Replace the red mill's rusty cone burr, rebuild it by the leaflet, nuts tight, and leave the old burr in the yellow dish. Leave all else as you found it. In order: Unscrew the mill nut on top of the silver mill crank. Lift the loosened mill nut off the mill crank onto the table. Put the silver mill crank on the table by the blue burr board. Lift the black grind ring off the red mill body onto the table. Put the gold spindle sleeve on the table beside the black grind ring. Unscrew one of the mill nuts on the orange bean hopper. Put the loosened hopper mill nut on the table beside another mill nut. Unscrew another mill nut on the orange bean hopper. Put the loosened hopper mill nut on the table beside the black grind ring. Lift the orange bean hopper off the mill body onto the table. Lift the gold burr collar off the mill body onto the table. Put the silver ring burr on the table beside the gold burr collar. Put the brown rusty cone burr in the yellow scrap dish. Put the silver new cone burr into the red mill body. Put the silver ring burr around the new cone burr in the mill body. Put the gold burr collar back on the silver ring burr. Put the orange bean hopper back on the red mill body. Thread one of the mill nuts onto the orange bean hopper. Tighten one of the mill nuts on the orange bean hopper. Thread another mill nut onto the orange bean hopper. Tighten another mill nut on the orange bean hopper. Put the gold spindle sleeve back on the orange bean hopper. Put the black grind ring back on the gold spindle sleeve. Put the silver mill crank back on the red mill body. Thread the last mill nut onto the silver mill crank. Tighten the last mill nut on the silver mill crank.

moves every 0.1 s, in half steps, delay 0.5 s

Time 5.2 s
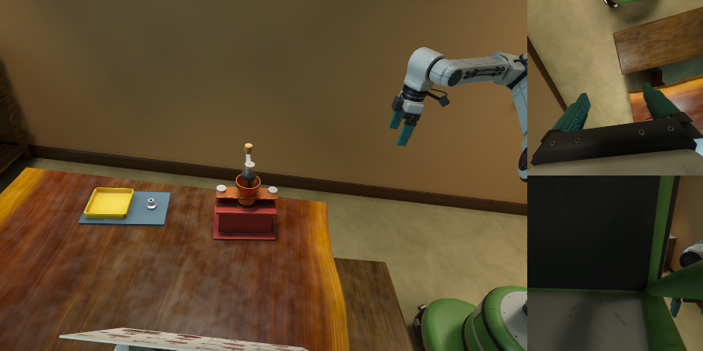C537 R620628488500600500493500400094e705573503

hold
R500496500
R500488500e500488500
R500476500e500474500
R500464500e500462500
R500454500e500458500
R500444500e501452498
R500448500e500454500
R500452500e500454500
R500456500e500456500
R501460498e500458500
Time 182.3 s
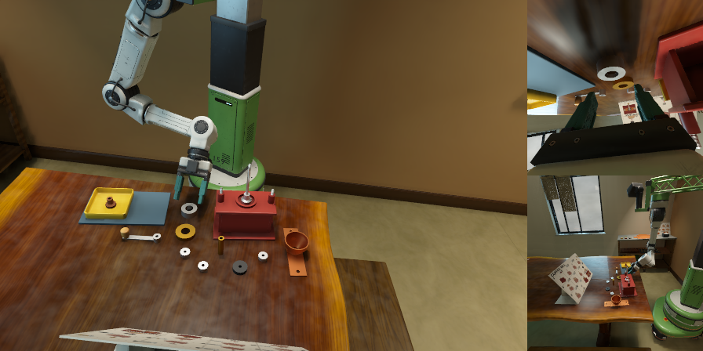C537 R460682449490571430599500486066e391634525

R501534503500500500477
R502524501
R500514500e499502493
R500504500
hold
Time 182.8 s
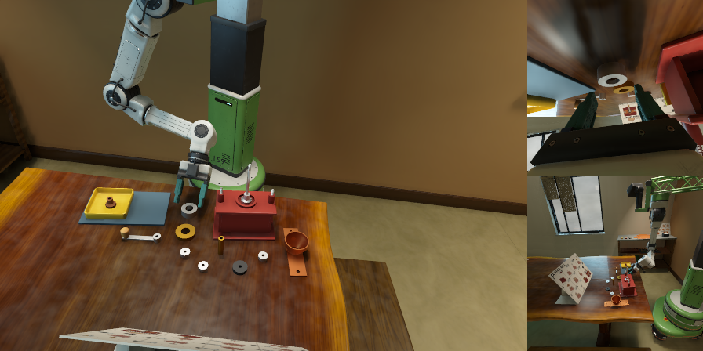C537 R460688449490571430599500486066e392634526

hold
hold
hold
R500500500500500500493
hold
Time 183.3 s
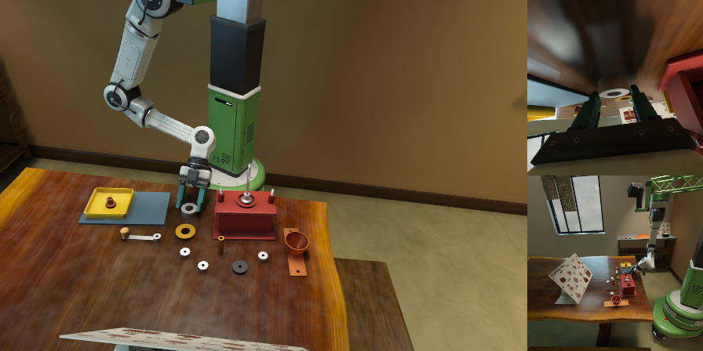C537 R460691449490571430599500486049e392634525

hold
R500476500
R503450499500498500500
R510420499500496500500e492494498
R517404498500492500500e495498493
R525396496500490500500e506504490
R535398495500488500500e521512487
R548402493498488499500e542520483
R556406491498488499500e560526479
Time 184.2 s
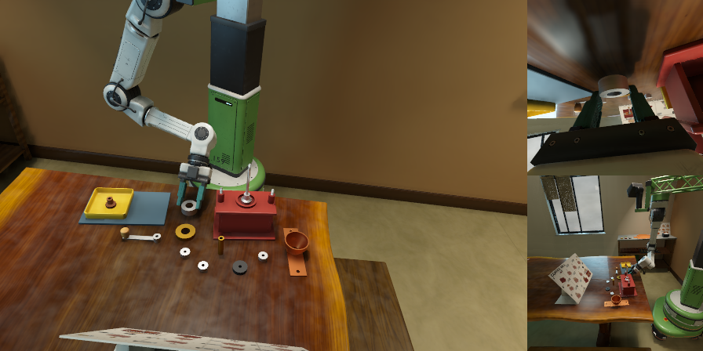C537 R460685449490571430599500487049e391634525

R564412488499488502500e579530478
R571416488499488502500e595530478
R573418489500488500500e606528480
R575418490498486499500
R575420490498486499500
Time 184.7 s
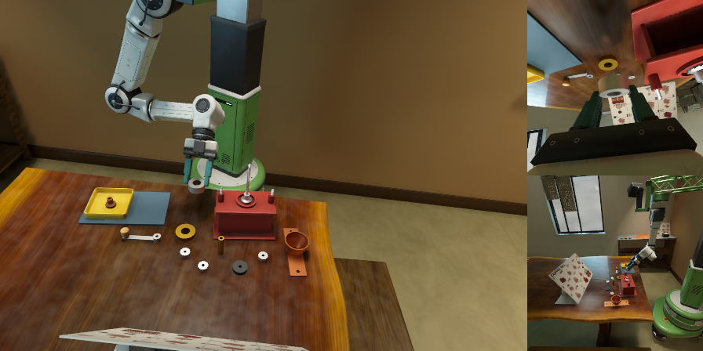C537 R469659448498571429600500497049e398637521

R573422489500488500500
R569430489500490500500
R563444490498492499500
R548476493498494499500
R532508496500496500500
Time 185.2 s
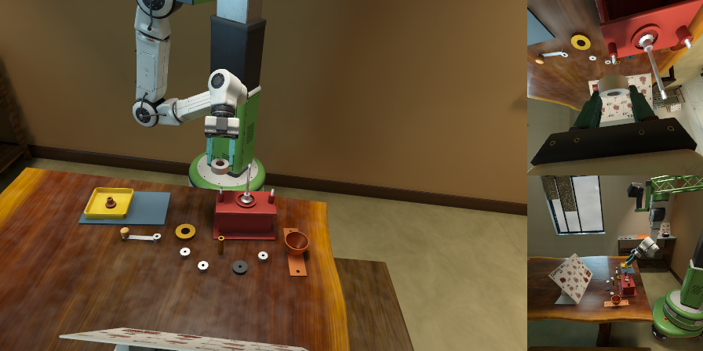C537 R488637445506571429600500509049e426643516

R518528497500496500504
R507528499
R502518501
hold
hold
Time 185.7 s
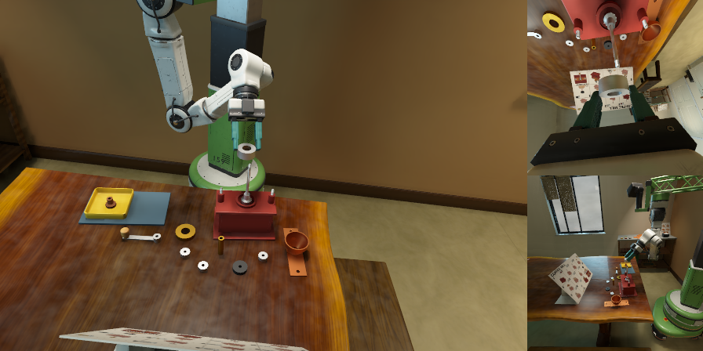C537 R504625442511571430599500516049e447642514

hold
hold
R499520502
R499544502
R500566500
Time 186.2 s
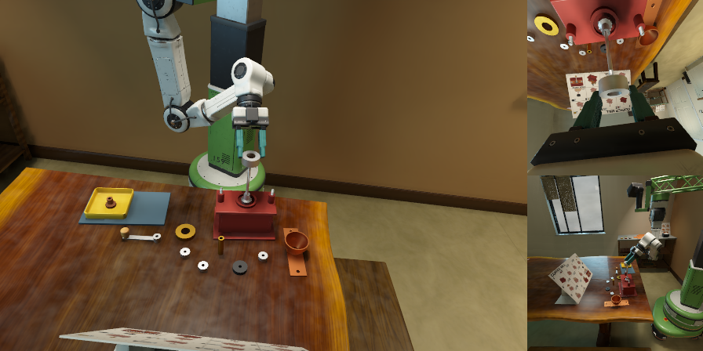C537 R505630442512571430598500517049e444643514

R500574500
R499580502
R499578502
R499576502
R500570500e469500498
R500554500e477500496
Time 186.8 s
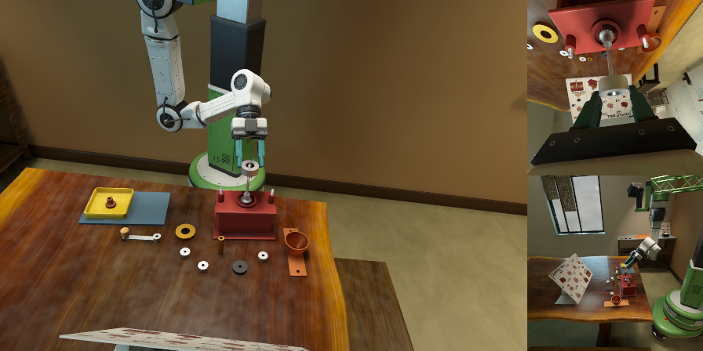C537 R505642442512571430599500517049e435644515

R499536502
R499516502
hold
hold
R500498500
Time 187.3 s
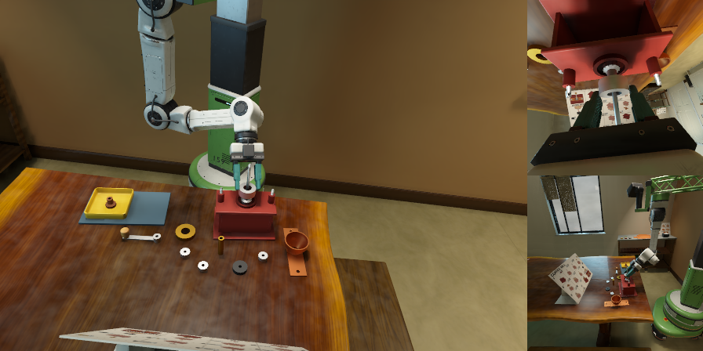C537 R505661442512570430598500517049e426644516

hold
R500500500
R500504500
R500508500
R500510500
R500510500
R499508502
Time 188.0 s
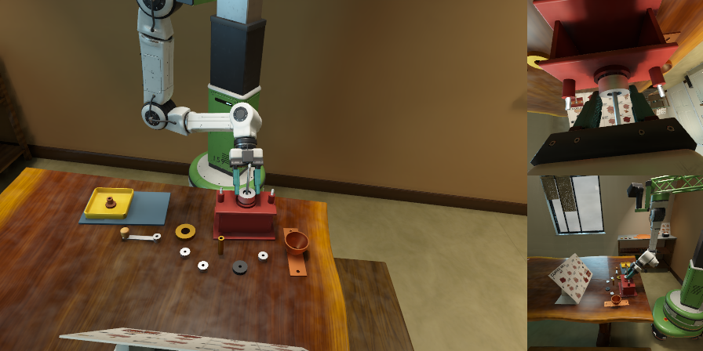C537 R505663442512571430598500517049e425644516

R499506502
hold
hold
hold
R500500500500500500517
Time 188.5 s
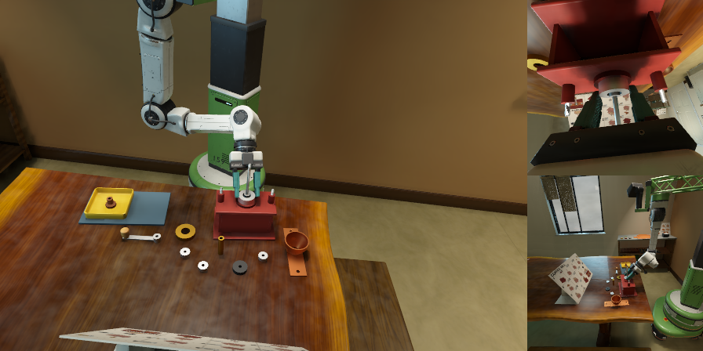C537 R505666442512571430599500517049e424643516

hold
hold
hold
hold
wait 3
R496482519
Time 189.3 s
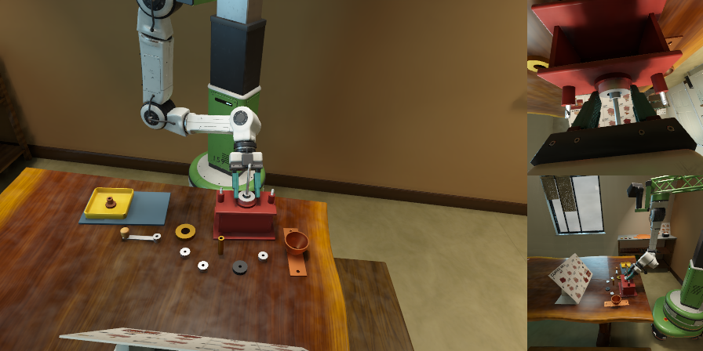C537 R505666442512571430598500517061e424643516

R490460538
R477438552500500500503
R462428550500502500504
R441436526
R425452494e444490498
R414474460e434486499
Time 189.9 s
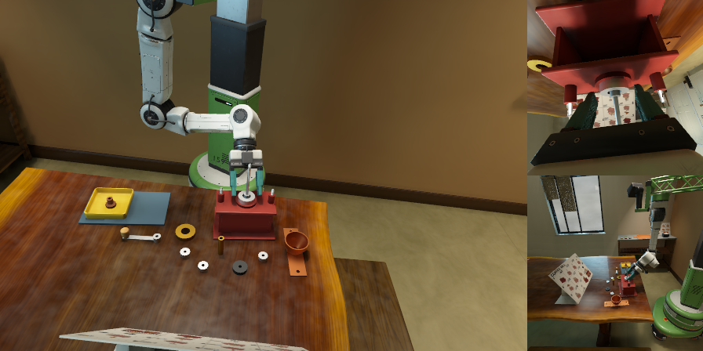C537 R504663446513570430598500517066e422643517

R410494440500500500504e434482504
R412510429e437482510
R415522426e441480510
R424542431e445478512
R432562441e451478513
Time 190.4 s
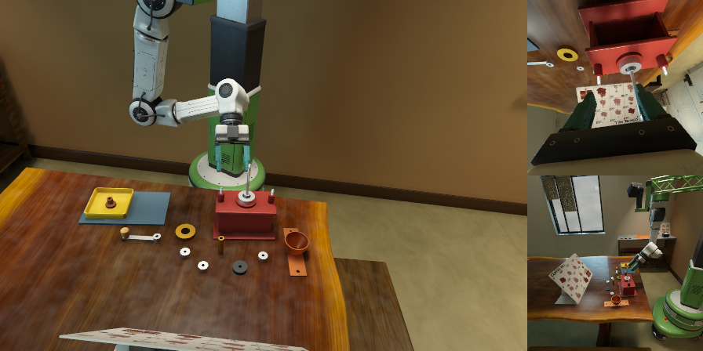C537 R489649449512571430599500517070e410641517

R446584453e463482513
R462598467e475488511
R479604484e488494509
R492598493e499498506
R498574499
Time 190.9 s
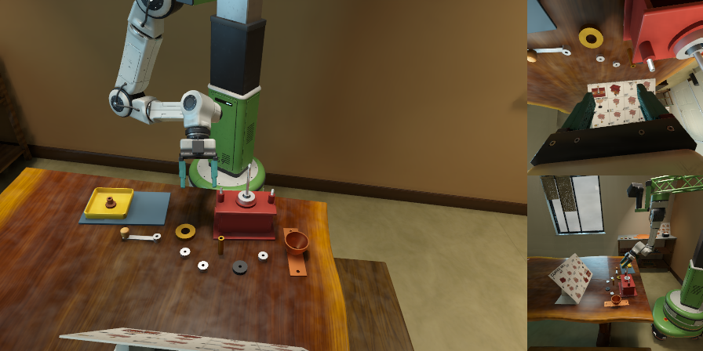C537 R468658431512571430599500517074e395636521

R502548501
R501524503
hold
hold
hold
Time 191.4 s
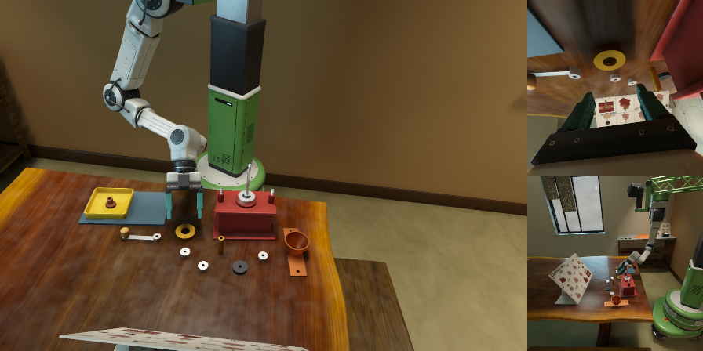C537 R462681426512570430599500517074e393635523

hold
R500516500
R499532502
R499538502
R500536500500500500478e505504496
R502526501
R502514501
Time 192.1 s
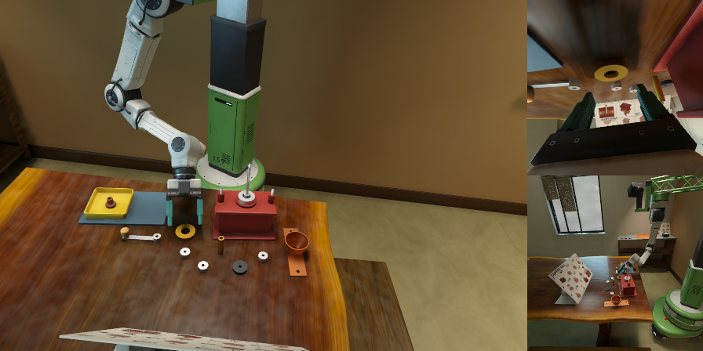C537 R462685426512570430599500517074e393635523

hold
hold
hold
hold
R500500500502500501493
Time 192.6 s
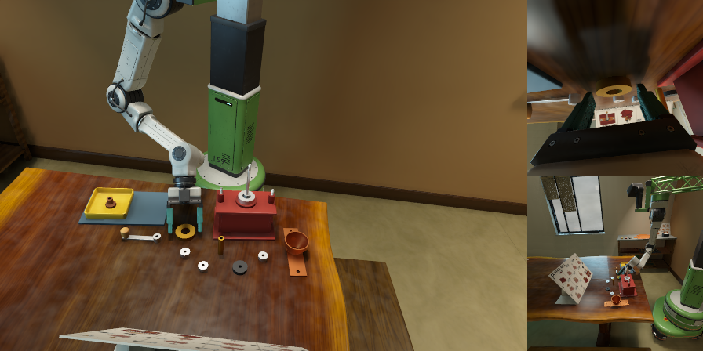C537 R462693427512570430599500517066e395636523

hold
hold
R500476500
R500448500
R506418501498500499504e486492497
R510402503e491494492
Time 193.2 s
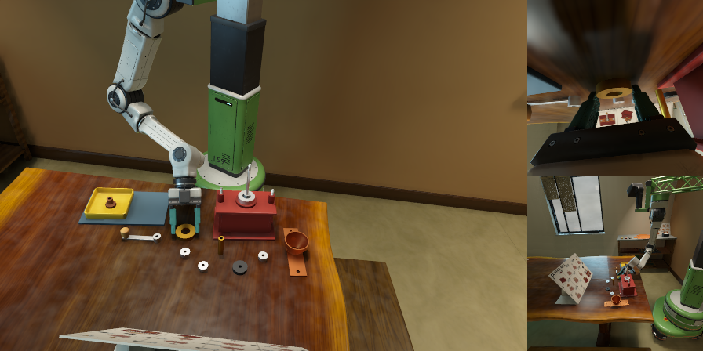C537 R462693427512571431599500517058e395636523

R519394506e503502490
R527394509e519510488
R537396512e535516483
R546400517e550520480
R555406520e570526478
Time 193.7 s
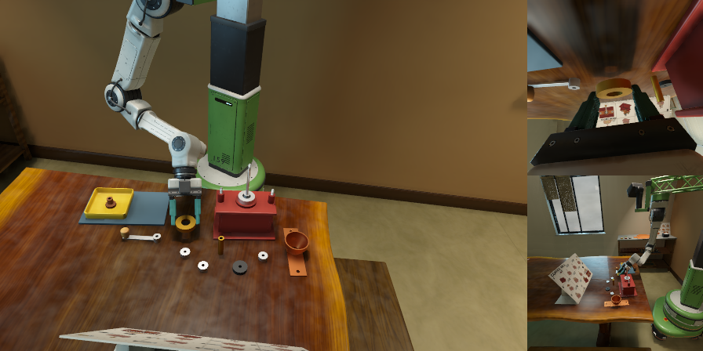C537 R463679427512571430599499517058e393635523

R563410522e586528478
R571416524e602526478
R576422527e614520482
R579426527e623514487
R579428527
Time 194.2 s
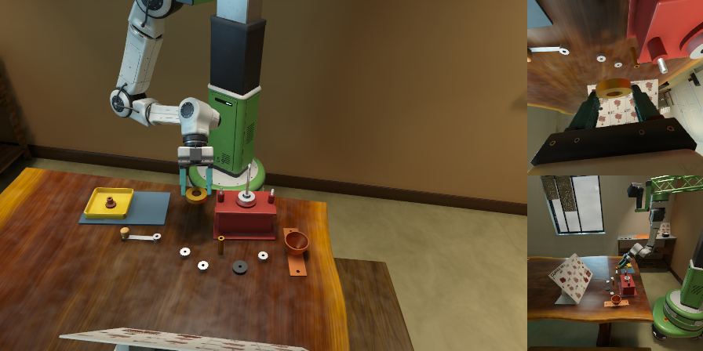C537 R473653431512571430599500517058e402639518

R575436526
R568448525
R555480520
R539510513
R519528506
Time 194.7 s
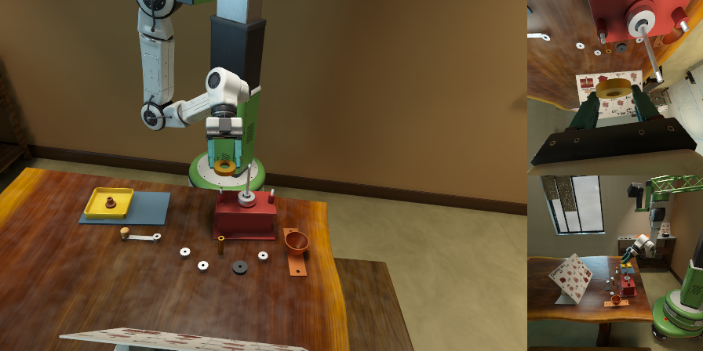C537 R492632437512571430599500517058e432644514

R507530504
R502520501
hold
R500500500502500501500
hold
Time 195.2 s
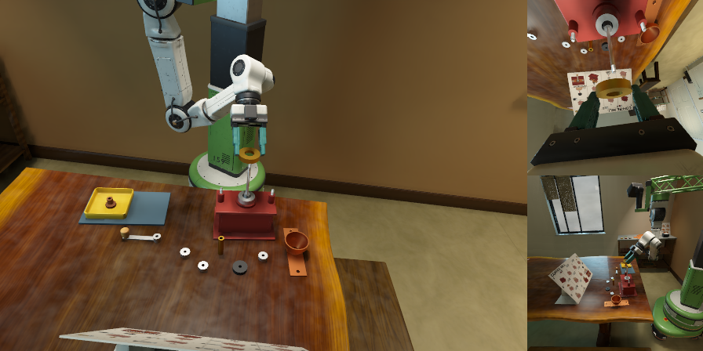C537 R505629441512571430599500517058e444643514

hold
R500524500
R502554501
R499578502
R499586502
